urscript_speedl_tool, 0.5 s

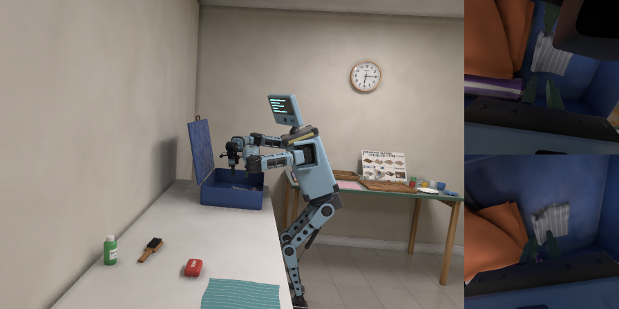R 41 518 2363, 11 98 16, 11 -17 98, 20. L 138 519 2349, -9 98 18, 10 -17 98, 20. Base. Camera 662, 1 16 99, 100 -6 0

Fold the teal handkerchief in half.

speedl(in_tool([-0.009, 0.010, -0.053, 0.00, -0.02, 0.00]), a=5) # right
rq_move(209) # right
speedl(in_tool([0.004, 0.009, -0.057, 0.00, 0.00, 0.00]), a=5) # left
rq_move(209) # left
set_base([0.000, 0.000, 0.000])
